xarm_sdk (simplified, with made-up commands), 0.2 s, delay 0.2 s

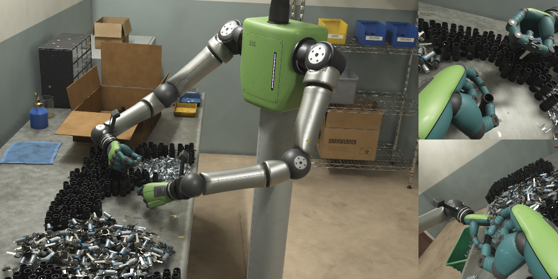R 559 -81 129, -53 78 -34, 78 60 15, 8, tips 17 30 107, 18 62 108, 6 45 64, -10 42 57, -22 42 52. L 557 -4 42, -36 -68 -64, -88 48 -1, 6, tips 18 -32 106, 18 -60 108, 6 -45 63, -10 -43 56, -22 -42 51. Camera 1420 1349 865, -59 -73 -36, -79 61 4
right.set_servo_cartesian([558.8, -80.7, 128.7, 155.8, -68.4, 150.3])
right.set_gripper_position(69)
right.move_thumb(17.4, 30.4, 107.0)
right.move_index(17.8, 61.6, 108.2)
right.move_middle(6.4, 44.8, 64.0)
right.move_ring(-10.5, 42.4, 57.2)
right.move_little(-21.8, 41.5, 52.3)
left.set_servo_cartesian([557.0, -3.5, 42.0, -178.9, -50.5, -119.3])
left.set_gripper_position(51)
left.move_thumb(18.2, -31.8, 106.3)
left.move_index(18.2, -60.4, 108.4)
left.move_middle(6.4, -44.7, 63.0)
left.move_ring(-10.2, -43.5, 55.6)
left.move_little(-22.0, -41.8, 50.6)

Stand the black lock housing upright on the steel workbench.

right.set_gripper_position(0)
right.move_thumb(16.9, 33.3, 105.0)
right.move_index(19.0, 57.2, 106.5)
right.move_middle(6.4, 44.9, 64.1)
right.move_ring(-10.6, 42.7, 57.0)
right.move_little(-21.2, 40.7, 52.1)
left.set_servo_cartesian([557.2, -3.5, 33.3, -178.0, -49.8, -120.0])
left.set_gripper_position(0)
left.move_thumb(17.8, -34.8, 104.1)
left.move_index(19.2, -54.0, 105.7)
left.move_middle(6.4, -44.8, 63.0)
left.move_ring(-10.3, -43.7, 55.4)
left.move_little(-21.6, -41.8, 50.7)
